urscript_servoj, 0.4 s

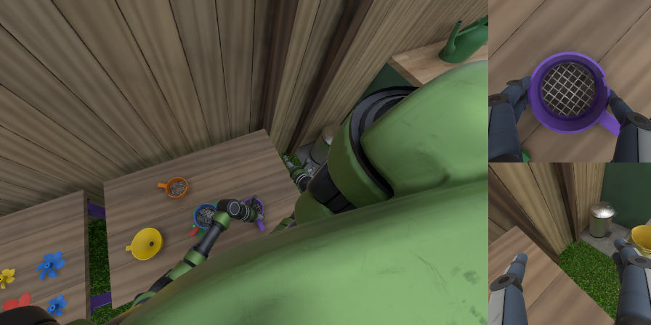R joints 71 -26 98 72 -64 21, 317 -484 125, 55 -59 -60, -78 -62 -10, 126, tips 0 -75 146, 12 74 147, -12 74 147. L joints -57 -5 81 46 -64 64, 241 -165 41, 20 -32 -93, -86 -52 0, 107, tips 0 62 146, 12 -62 147, -12 -62 147. Torso joints 722. Base. Camera 86 -31 987, 39 -22 -90, -49 -87 0
servoj([1.2460, -0.4528, 1.7174, 1.2619, -1.1104, 0.3655]) # right
rq_move(0) # right
set_thumb([0.000, -0.075, 0.146]) # right
set_index([0.012, 0.074, 0.147]) # right
set_middle([-0.012, 0.074, 0.147]) # right
servoj([-1.0023, -0.0856, 1.4140, 0.8052, -1.1195, 1.1139]) # left
rq_move(38) # left
set_thumb([0.000, 0.062, 0.146]) # left
set_index([0.012, -0.062, 0.147]) # left
set_middle([-0.012, -0.062, 0.147]) # left
set_torso([0.722])
set_base([0.000, 0.000, 0.0000])

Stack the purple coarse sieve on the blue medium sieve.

servoj([-1.0035, -0.2043, 1.7978, 0.6848, -1.1905, 1.4599]) # left
rq_move(67) # left
set_thumb([0.000, 0.056, 0.148]) # left
set_index([0.012, -0.054, 0.148]) # left
set_middle([-0.012, -0.055, 0.148]) # left
